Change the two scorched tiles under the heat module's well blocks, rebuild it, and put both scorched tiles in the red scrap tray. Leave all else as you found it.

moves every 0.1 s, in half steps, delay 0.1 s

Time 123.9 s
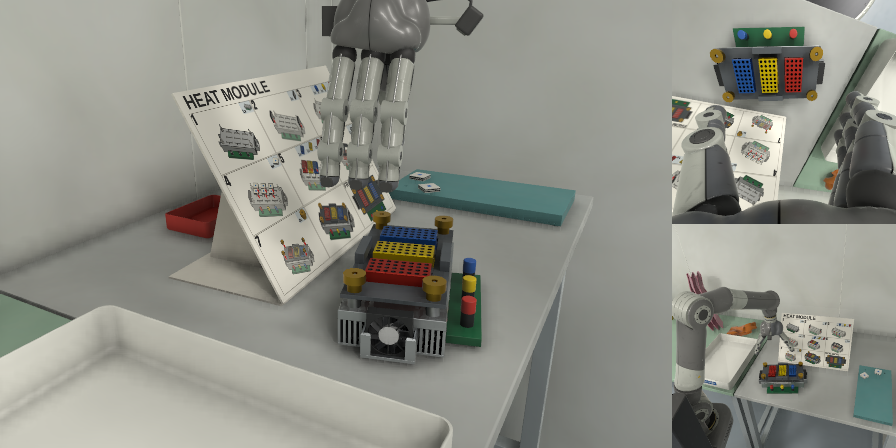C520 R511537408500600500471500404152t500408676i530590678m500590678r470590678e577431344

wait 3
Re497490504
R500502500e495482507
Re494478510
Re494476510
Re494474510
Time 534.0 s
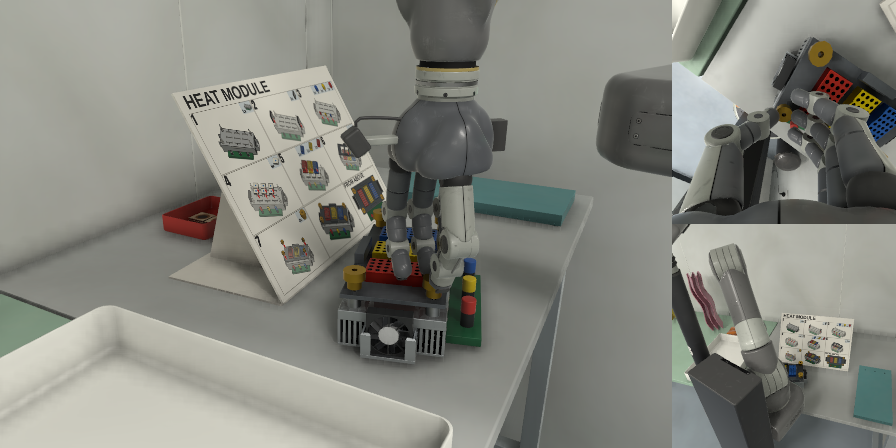C520 R526563388500600499499501600015t500481676i530517678m500520679r470517678e561403375

R497508499503610501500
R498508501503612501500t500497501m500495498
R498508501500612500500t500496501m500494498
R498508501500610500500
R497508499502610499500
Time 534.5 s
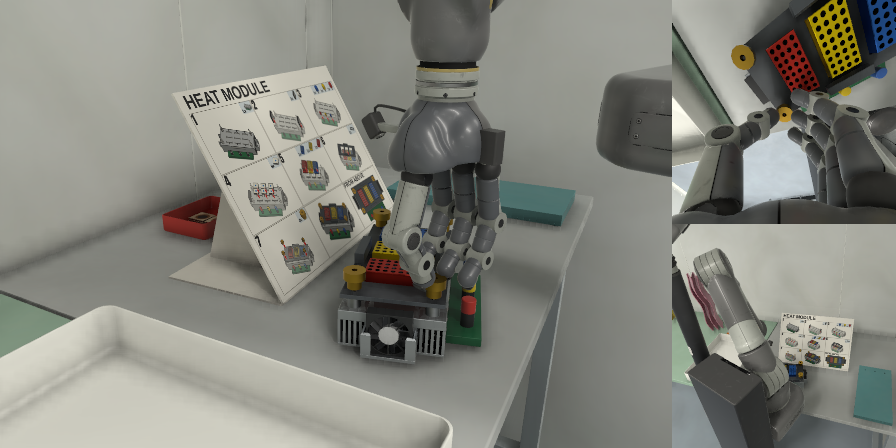C520 R526563388500600499586500550016t500481676i530517678m500520679r470517678e562406364

R497506499502610499500t500496502m500493498
R497506499502610499500
R497506499500610500500m500492498
R497504499501602502500m500492498
R497500499501564502500t500501500
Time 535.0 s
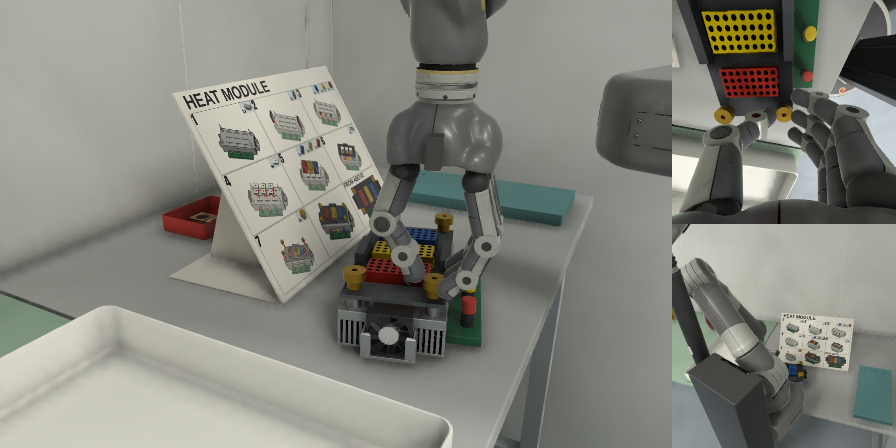C520 R526564388500600500588500453019t500477677i530517678m500520678r470517678e563412349

R496496500500520500500t500501499m500491498
R496492502500482500500t500502499
R496488502500454500500t500503498
R498490501500426500500t500502499
R500496500500402500500m500496498
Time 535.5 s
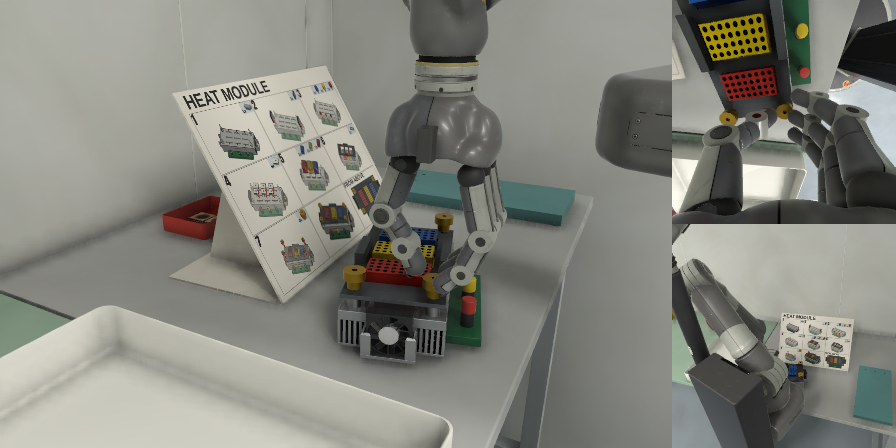C520 R525562387500600500597500475011t500479676i530517678m500514677r470517678e565409352

R501500502500392500500m500501500
R501500502500390500500m500505501
R500500500498390501500
R499500498498390501500m500504501
R500498500500392500500
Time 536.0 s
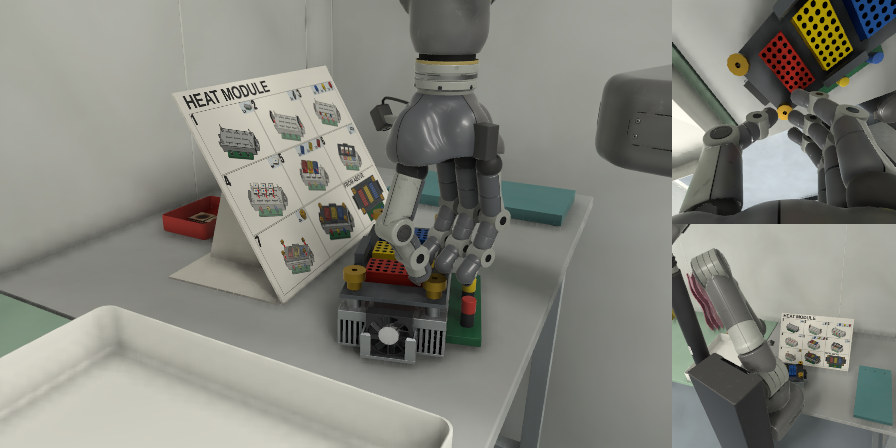C520 R525562388500600500570500572013t500480676i530517678m500516678r470517678e564404367

R500498500500392500500
R500500500500392500500
R501500502500390500500
R500500500500392500500
R502500499500392500500
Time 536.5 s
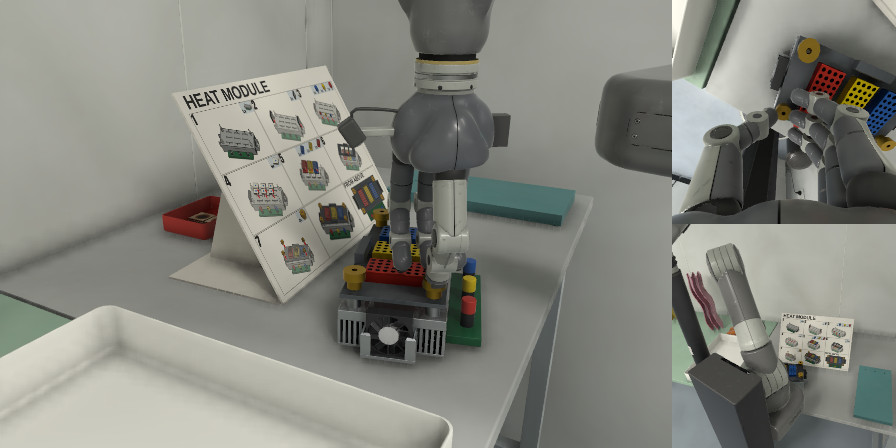C520 R525562388500600500473500596014t500480676i530517678m500517678r470517678e563402377

R500500500500392500500
R500500500499392498500
R500500500499390498500
R500500500500392500500
R501500502500392500500
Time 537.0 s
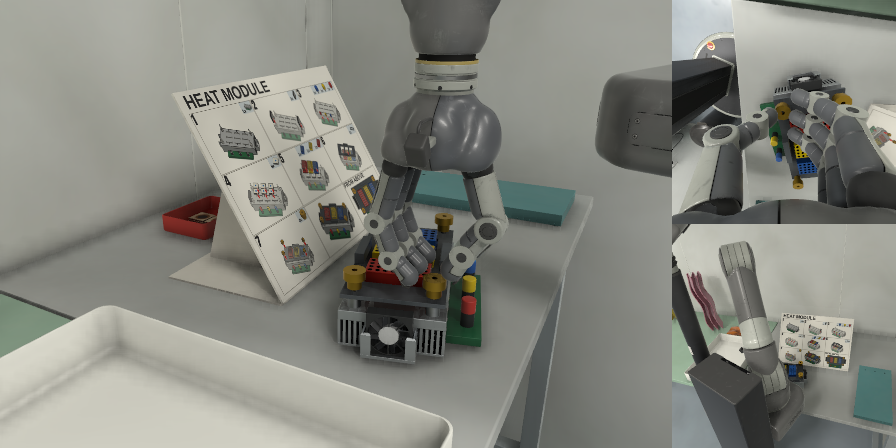C520 R525562388500600500403500524014t500480676i530517678m500517678r470517678e562401386

R501500502500392500500e497500526
R500500500499392498500
R500500500499392498500
R500500500500390500500
R500500500500390500500
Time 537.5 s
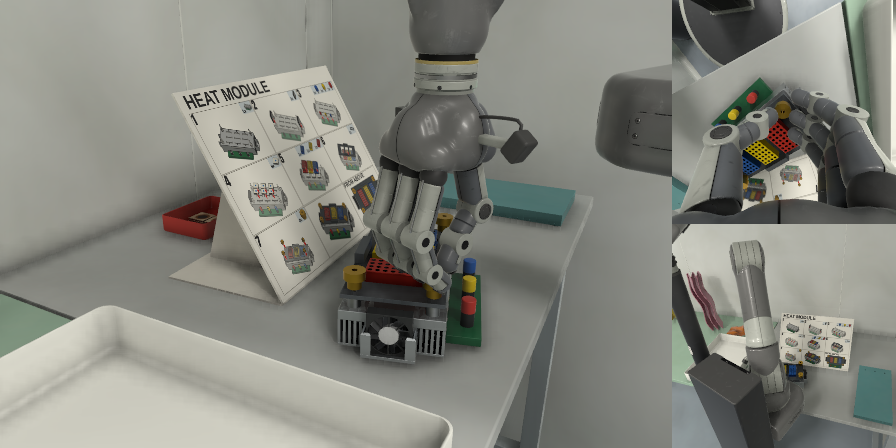C520 R525562388500600500431500428014t500480676i530517678m500517678r470517678e562401394

R500500500500392500500
R500500500500392500500
R503500501500392500500
R501500502500392500500
R500500500499392498500e498504528
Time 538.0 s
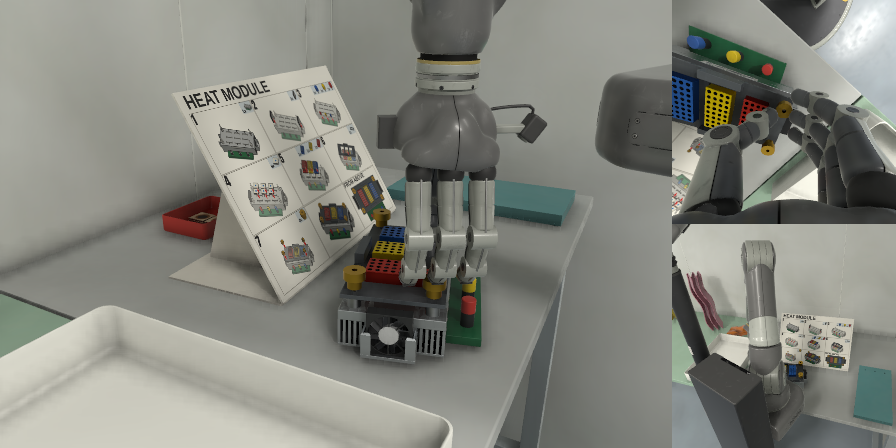C520 R525562388500600500528500404014t500480676i530517678m500517678r470517678e561402403

R499500498499390498500
R500500500500390500500
R501502502500400500500
R501510502500438500500
R499518498
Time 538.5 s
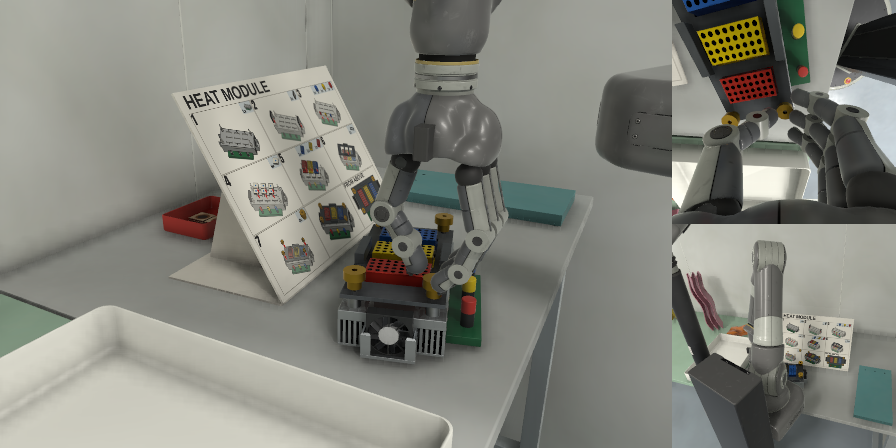C520 R525563388500600500593500462014t500480676i530517678m500517678r470517678e560404410

R499514498
R498510501
Rm500502503
Rt500501500
R498508501501508502500m500503504
R496508500501548502500
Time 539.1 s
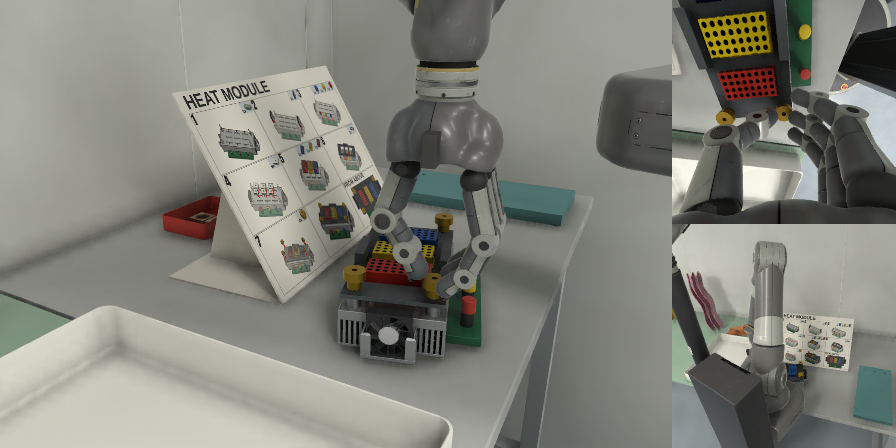C520 R526563388501600500593500463013t500480676i530517678m500516676r470517678e559404410

R496510500500594500500m500504504
R496510500500614500500
R496510502501616502500m500505504
R496510502501616502500m500506504
R496510502501616502500t500502499m500506505
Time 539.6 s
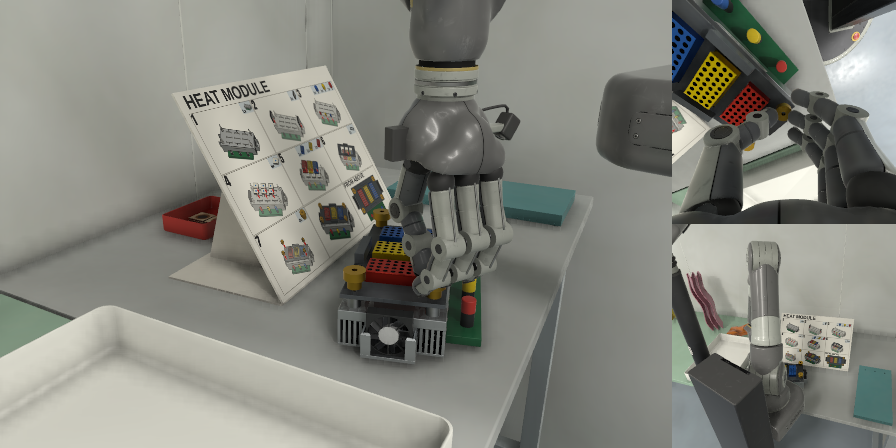C520 R526563387500600500530499405012t500480676i530517678m500515677r470517678e560403402

R496510502503616501500m500507505
R498510501502616499500m500508505
R498512501500616500500
R499512503500618500500m500510505e491504455
R499510503502618499500m500511505e490504454
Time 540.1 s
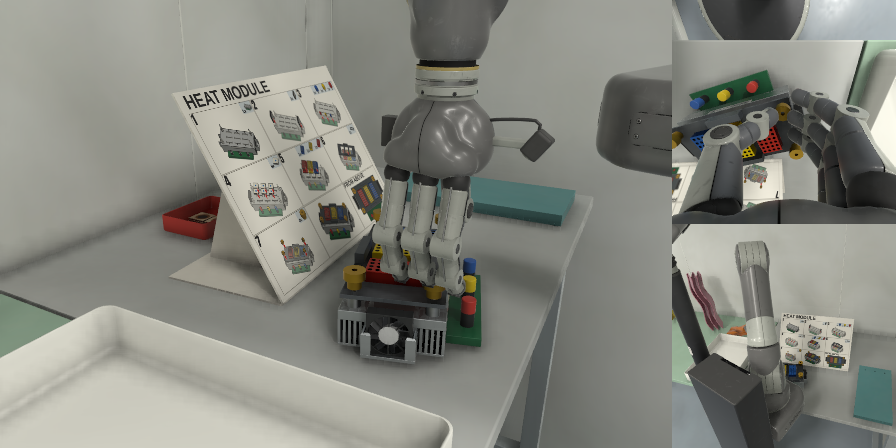C520 R525563387500600499430499428011t500480676i530517678m500514677r470517678e560402393

R498512501502616499500m500511505
R498512501502616499500m500512505
R498506501500616500500m500501500
R496506497500616500500t500500501m500495497
R497506499500616500500m500493496
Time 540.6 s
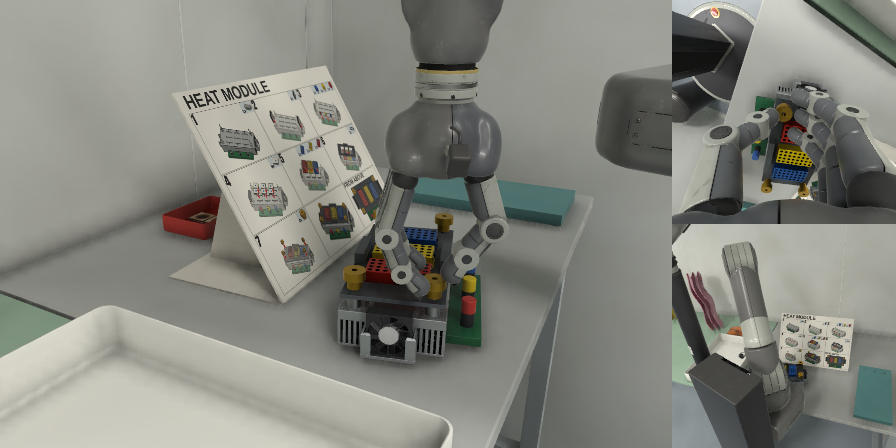C520 R526564388500600500404501529019t500481675i530517678m500524681r470517678e560402384

R497504499501616502500t500499501
R497504499503616501500m500496498
R497506499503616501500t500499502
R497506499501616502500m500496499
R498504501501616502500t500498502m500495499
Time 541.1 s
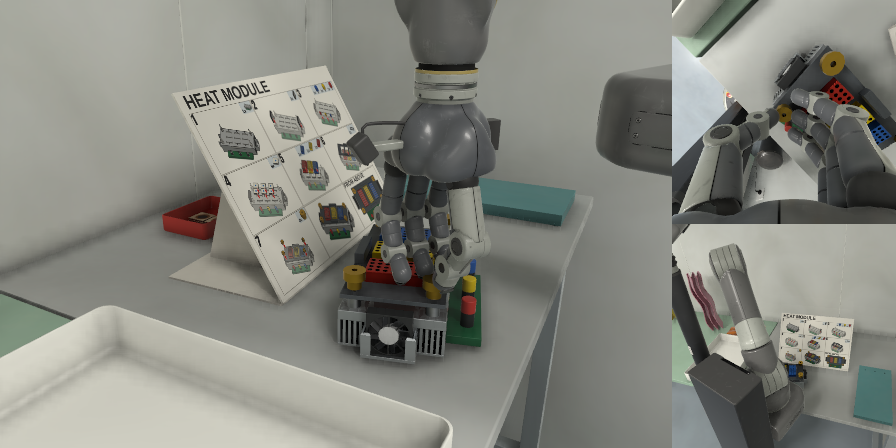C520 R526564388501600500480500598016t500482675i530517678m500521679r470517678e561403374

R498506501500616500500m500494498
R497506499502616499500m500494498e499518445
R497506499502616499500t500497501m500494498
R497506499503616501500m500494498
R498506501503616501500m500493498
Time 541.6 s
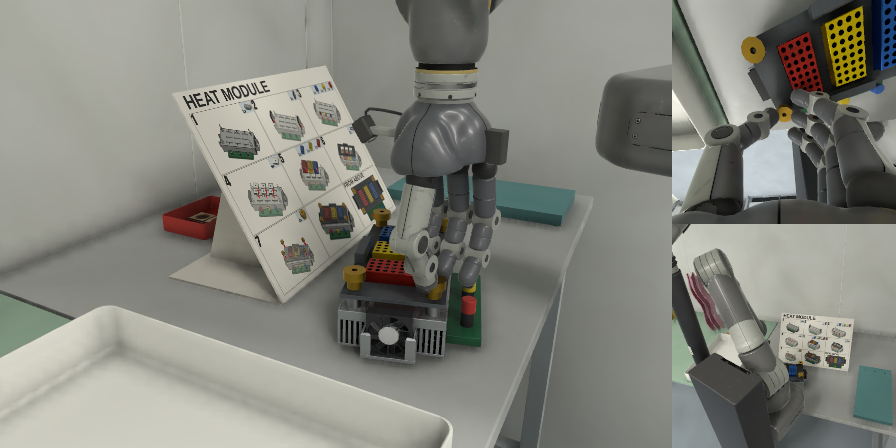C520 R526564388500600499577500563016t500481676i530517678m500520679r470517678e562407362

R497504499500616500500t500498501m500492498
R497504499500618500500
R497504499500618500500e503534431
R497504499503608501500m500492498
R496500500501568502500t500501500m500492497
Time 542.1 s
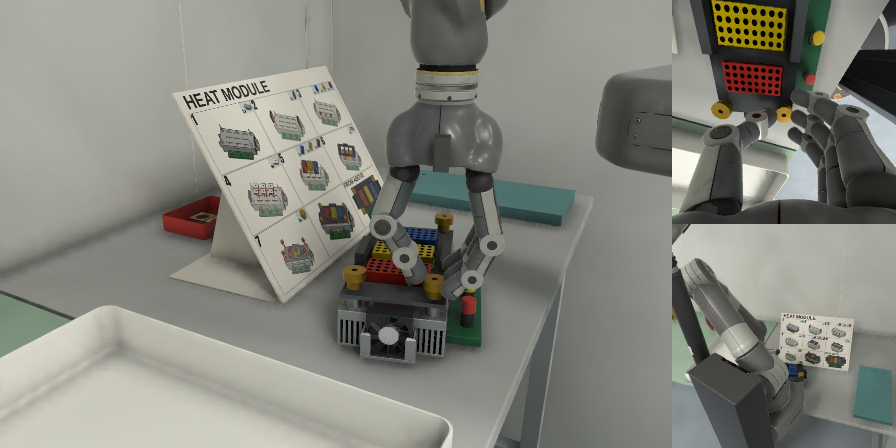C520 R526564388500600500592499461018t500478677i530517678m500519679r470517678e563414345

R496496500500522500500m500492497
R496490502500484500500t500502500m500491497e505484520
R496486500500456500500e507464550
R497490499498426501500t500502499
R498496501499402503500m500498500
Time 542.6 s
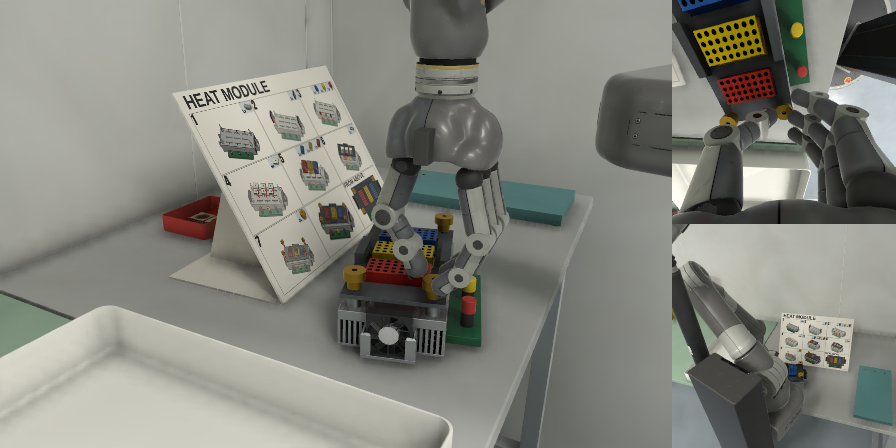C520 R525562388501600500594500466009t500480677i530517678m500512676r470517678e565409353

R498500501501392502500m500505502
R500500500500390500500m500506502
R500500500500390500500m500505501
R500498500500392500500m500503501
R500498500500392500500
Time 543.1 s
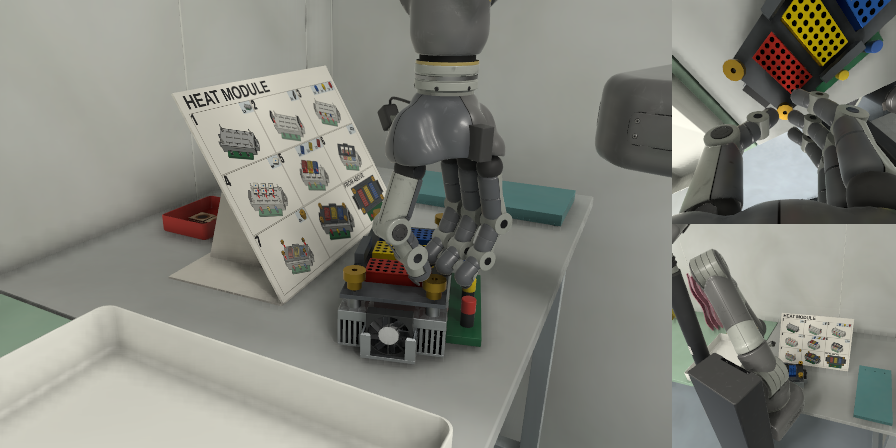C520 R525562388500600500577500564012t500481676i530517678m500516678r470517678e564404367

R500500500500390500500
R500500500500392500500
R500500500499392498500
R500500500500390500500
R500500500500392500500
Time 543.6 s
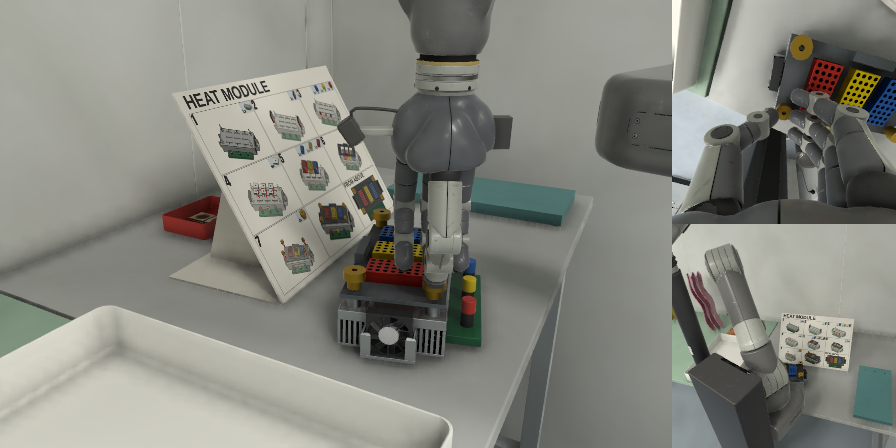C520 R525562388500600500483500599013t500481676i530517678m500517678r470517678e563402377

R503500501500392500500
R500500500499392498500
R500500500499392498500
R500500500500392500500
R500500500500392500500
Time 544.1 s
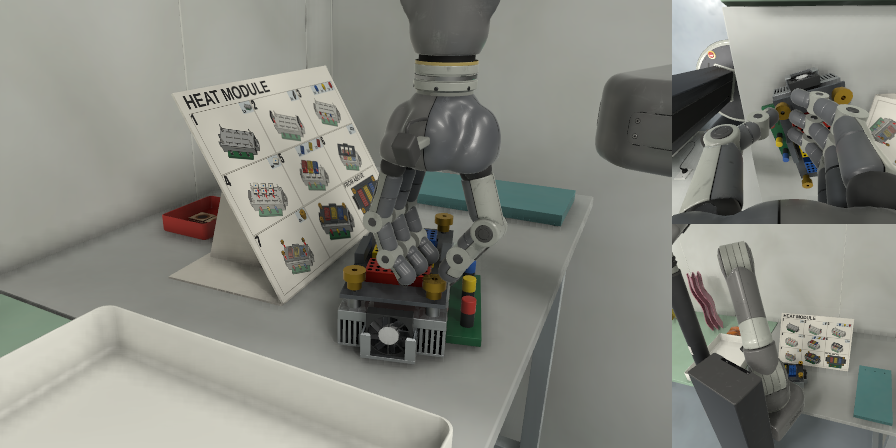C520 R525562388500600500406500535013t500481676i530517678m500517678r470517678e562401386

R500498500500392500500
R501500502499390498500
R501500502499390498500
R500500500500392500500
R500500500500392500500
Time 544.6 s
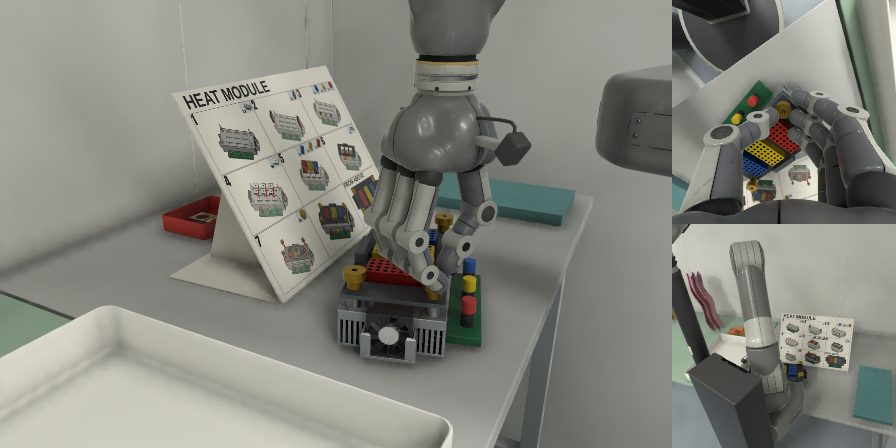C520 R525562388500600500424500435013t500481676i530517678m500517678r470517678e562401395

R502500499500392500500
R500500500500392500500e497502526
R500500500499392498500
R500500500499392498500
R501500502500390500500
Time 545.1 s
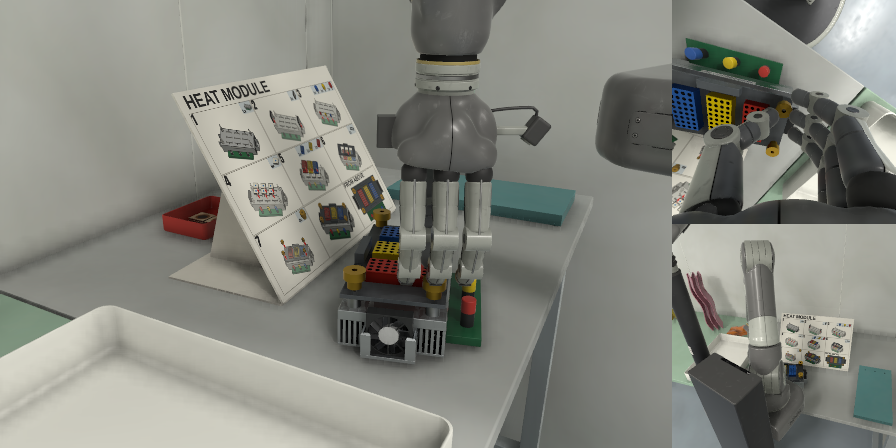C520 R525562387500600500518500402013t500481676i530517678m500517678r470517678e561402403

R501500502500390500500
R500500500500392500500e500506527
R499502498498400501500
R502512499500438500500
R501518502500478500500
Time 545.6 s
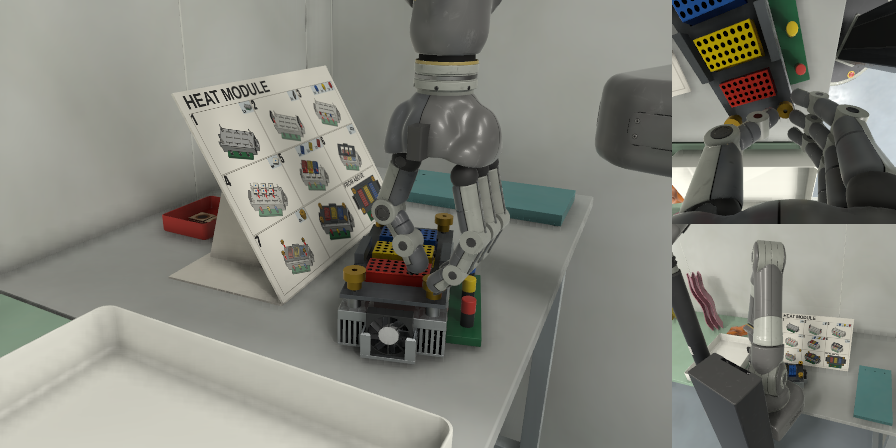C520 R525562388500600500592500460013t500481676i530517678m500517678r470517678e560404411

R499514498
R498510501
Rm500502502
hold
R496508502500510500500t500499500
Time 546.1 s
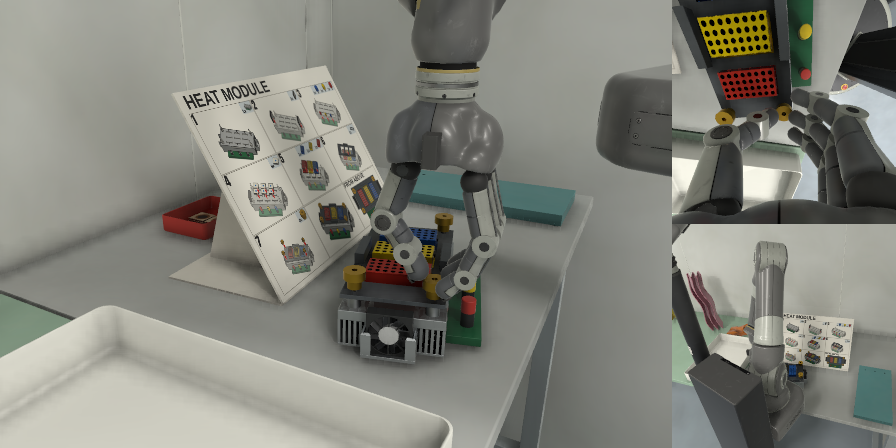C520 R526564388500600500593500464013t500481676i530517678m500516677r470517678e559404411

R496508502500550500500m500503503
R498508501501594502500
R497508499501612502500
R496508500501616502500
R496508502500616500500m500505504
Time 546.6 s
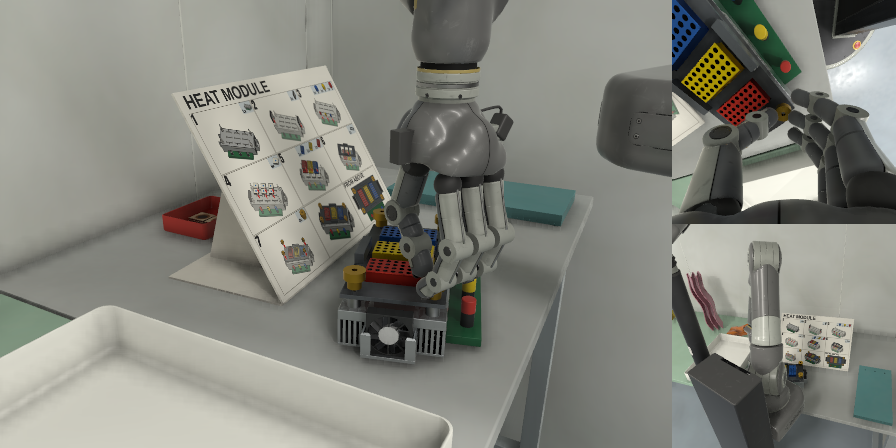C520 R526564387500600500540500409013t500479676i530517678m500516677r470517678e559403404

R496508502500616500500t500501500
R496508502502618499500
R498508501502618499500m500506504
R498508501501616502500e493502454
R498508501501616502500t500502500m500505503e495502455
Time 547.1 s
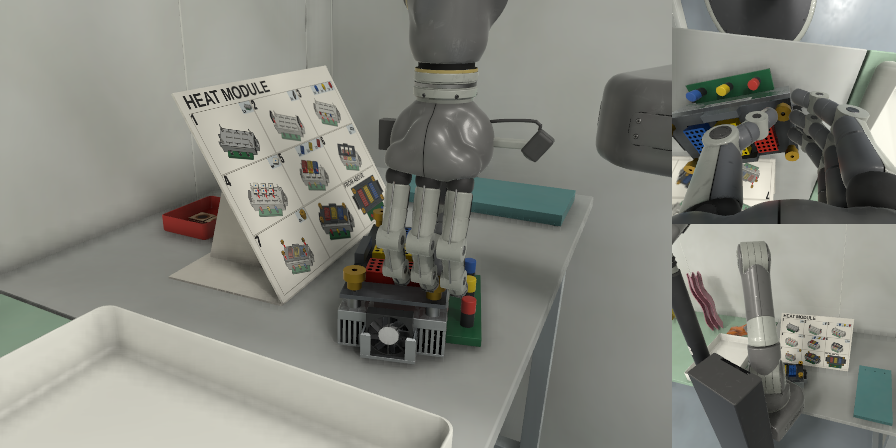C520 R525564388500600500438500422018t500480676i530517678m500521681r470517678e559402395

R500504500500616500500m500501500e496502462
R499504498500616500500m500499499
R498504496500616500500m500496498
R496504497500616500500m500496497
R497504499501616502500m500495497
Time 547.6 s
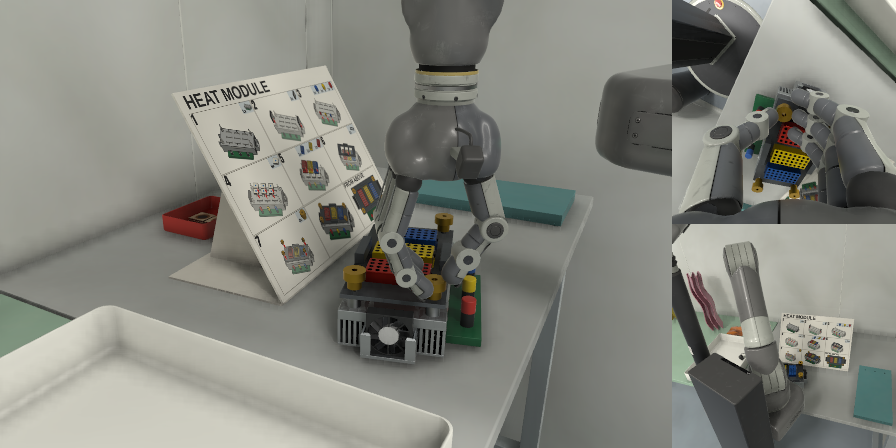C520 R526564388501600500402501518018t500480676i530517678m500521680r470517678e559402386

R497504499501616502500
R497504499501616502500m500495498
R497504499501616502500
R497504499501616502500m500494498
R496504500500616500500t500501501
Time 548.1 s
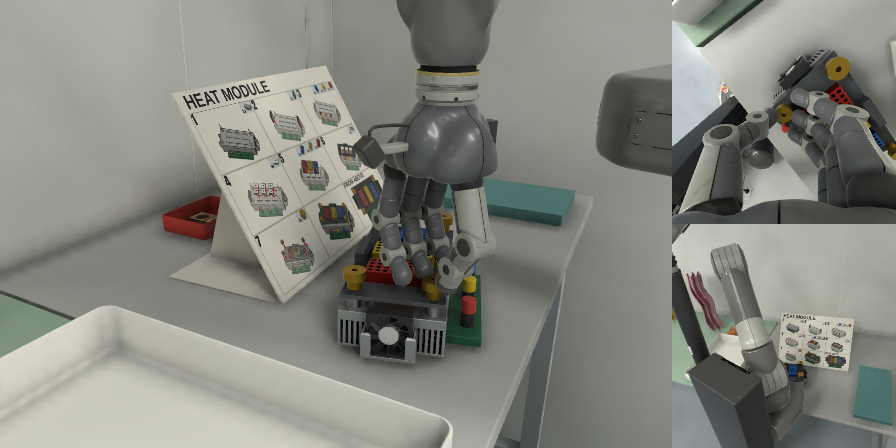C520 R526564388500600500470500596017t500480676i530517678m500520679r470517678e560403376

R496504500500616500500m500493498
R496504500503616501500t500501501
R497504499503616501500m500492497
R497504499501616502500
R496504502501616502500t500501500m500491497
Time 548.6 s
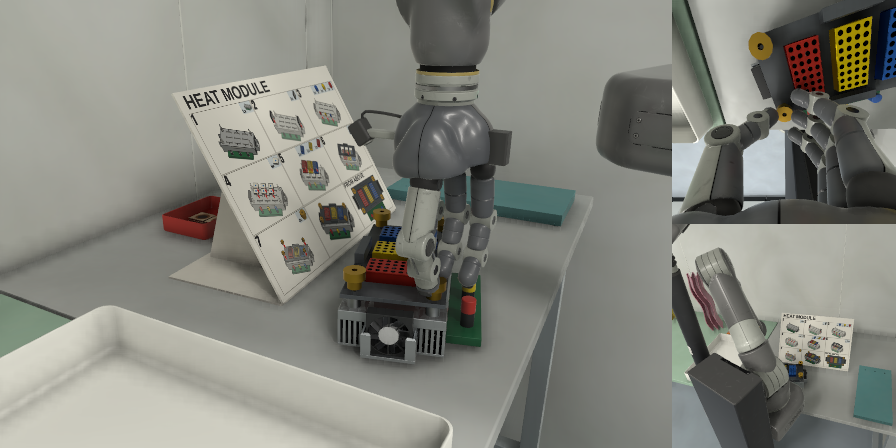C520 R526564387500600499571500571017t500480676i530517678m500520679r470517678e561406365

R498504501502616499500
R497504499502616499500m500491497
R498504501500616500500m500490497
R498504501500616500500
R498504501500608500500
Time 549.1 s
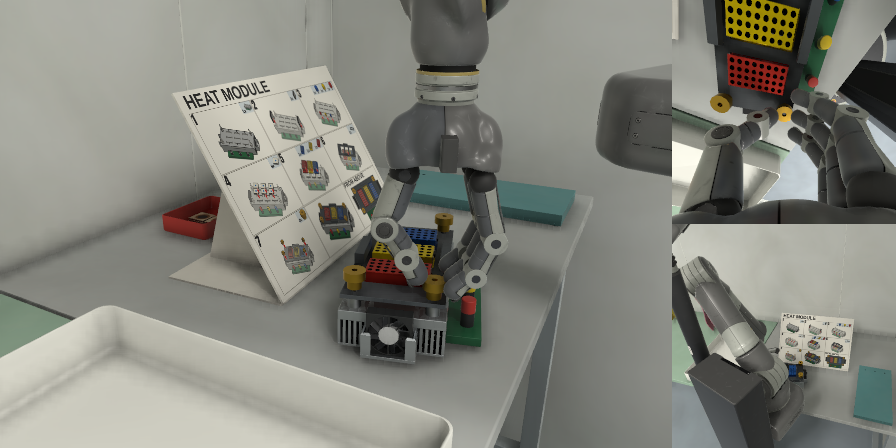C520 R526564388500600499596500471016t500480676i530517678m500519678r470517678e563412350

R497500499501568502500t500501499m500489496
R498496501500522500500
R496492502500484500500
R496488502500456500500t500502499e507476532
R498490501500430500500t500501500m500494498e504468556
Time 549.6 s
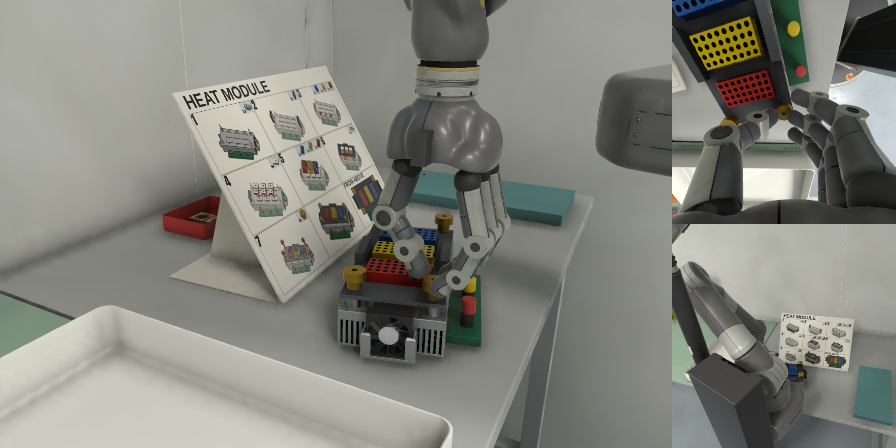C520 R526563387500600500591499459010t500481676i530517678m500514676r470517678e564411349

R496494502501410502500t500499500m500497499e499470561
R498498501501400502500t500499500m500505502
R499500498500394500500m500507503
R499500498500390500500m500507502
R498500501500390500500m500504501
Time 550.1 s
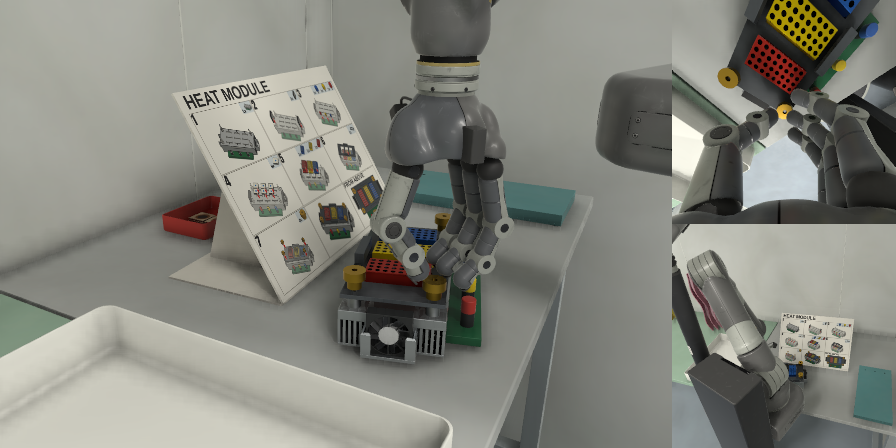C520 R525562388500600500586500552012t500480676i530517678m500516677r470517678e564405364

R501500502500392500500
R500498500500392500500
R500498500500392500500
R500500500499392498500
R500500500499392498500
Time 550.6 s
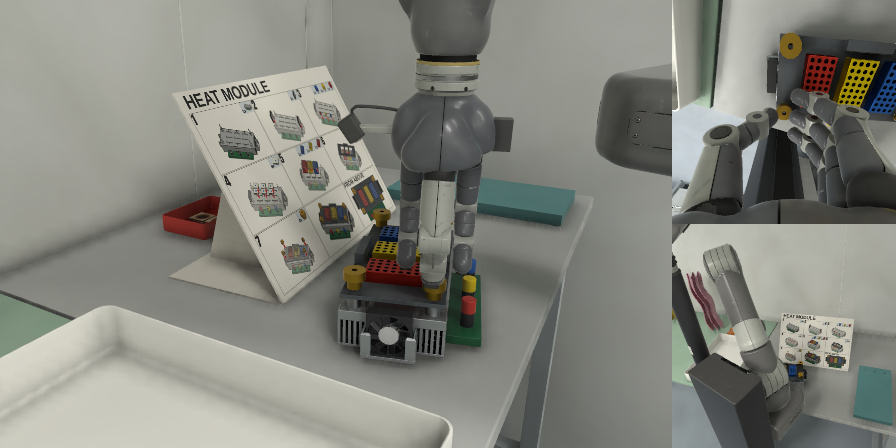C520 R525562388500600500498500600014t500480676i530517678m500517678r470517678e563402375

R500500500500392500500
R503500501500390500500
R503500501499390498500
R500500500499392498500
R498500501498392501500
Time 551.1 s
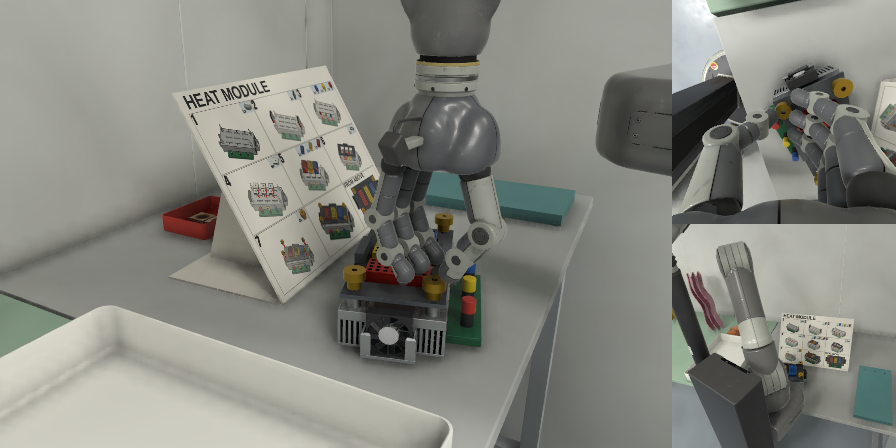C520 R525562388500600500412500548014t500480676i530517678m500517678r470517678e562401385

R500500500498392501500
R500500500500392500500
R500500500500392500500
R500500500500392500500
R501500502500392500500
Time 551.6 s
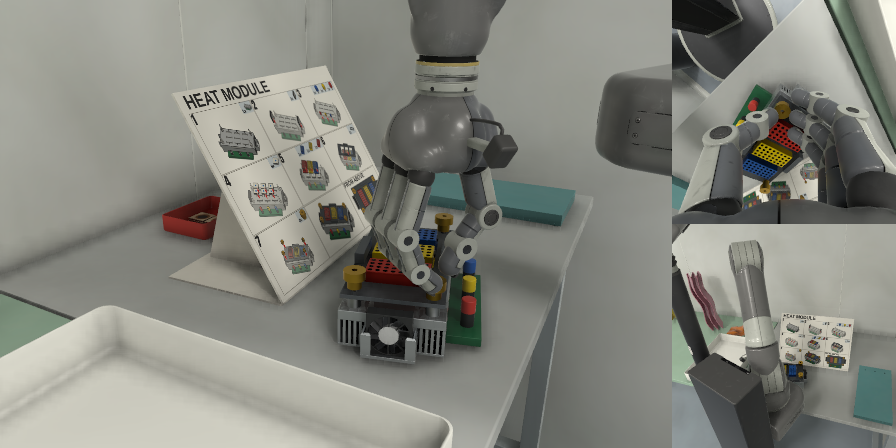C520 R525562388500600500415500448014t500480676i530517678m500517678r470517678e561401393

R500500500500392500500
R500500500500392500500
R500500500500390500500e499504525
R500500500500390500500
R502500499500392500500
